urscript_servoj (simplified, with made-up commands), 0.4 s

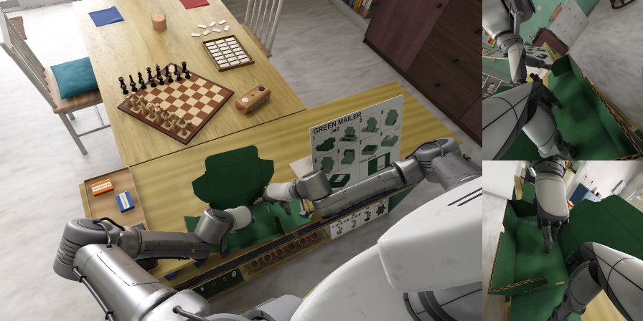R joints 35 50 -87 110 7 -39 56, 467 -125 781, -2 -2 -100, 71 70 -3, 74, tips 9 -10 133, 17 113 134, 6 47 81, -11 43 72. L joints 57 36 -114 97 -14 -20 57, 465 10 767, 28 -1 -96, -3 100 -1, 51, tips 11 -4 134, 15 -96 135, 7 -47 79, -11 -43 70. Torso joints 844. Base. Camera 90 241 1779, 50 -29 -82, -43 -90 6
right: servoj([0.6075, 0.8672, -1.5265, 1.9202, 0.1292, -0.6807, 0.9826])
right: rq_move(72)
right: set_thumb([0.009, -0.010, 0.133])
right: set_index([0.017, 0.113, 0.134])
right: set_middle([0.006, 0.047, 0.081])
right: set_ring([-0.011, 0.043, 0.072])
left: servoj([0.9910, 0.6252, -1.9912, 1.6899, -0.2382, -0.3493, 0.9932])
left: rq_move(129)
left: set_thumb([0.011, -0.004, 0.134])
left: set_index([0.015, -0.096, 0.135])
left: set_middle([0.007, -0.047, 0.079])
left: set_ring([-0.011, -0.043, 0.070])
set_torso([0.844])
set_base([0.000, 0.000, 0.0000])

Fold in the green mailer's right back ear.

right: servoj([0.6005, 0.8837, -1.5239, 1.9402, 0.1225, -0.6842, 0.9833])
right: rq_move(71)
right: set_index([0.017, 0.115, 0.134])
right: set_ring([-0.010, 0.043, 0.072])
left: servoj([0.9614, 0.6235, -1.9718, 1.6566, -0.2531, -0.3213, 0.9908])
left: rq_move(133)
left: set_thumb([0.011, -0.006, 0.134])
left: set_index([0.016, -0.095, 0.136])
left: set_middle([0.007, -0.047, 0.078])
left: set_ring([-0.011, -0.043, 0.071])
set_base([0.000, 0.000, 0.0001])
